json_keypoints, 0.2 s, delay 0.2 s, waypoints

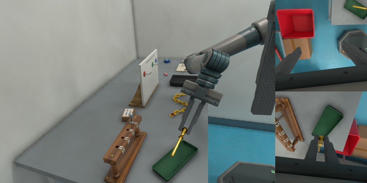R 517 231 125, 36 40 -84, -92 31 -25, 18. L 422 555 385, 0 0 -100, 0 -100 0, 128. Camera 540 725 530, 24 -86 -45, -97 -22 -9
{"right": {"points": [473.2, 183.0, 225.8, 534.3, 225.0, 129.6, 499.7, 236.8, 120.2]}, "left": {"points": [422.7, 555.1, 505.2, 422.5, 480.9, 385.3, 422.3, 628.9, 385.0]}}

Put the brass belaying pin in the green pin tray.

{"right": {"points": [476.8, 174.1, 153.5, 527.0, 224.7, 56.5, 510.1, 235.6, 55.5]}, "left": {"points": [422.4, 554.4, 505.2, 422.4, 480.3, 385.3, 422.2, 628.3, 385.1]}}
